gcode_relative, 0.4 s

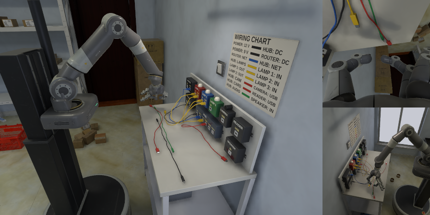R 530 419 108, 4 57 -82, -99 11 2, 22, tips 0 -24 158, 30 123 159, 0 22 160, -30 125 157. Camera 507 -860 671, 4 89 -45, 100 -4 -1

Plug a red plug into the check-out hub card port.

G91 G1 X-18.5 Y19.0 Z-31.5 A-3.8 B1.2 C5.7 S22.5
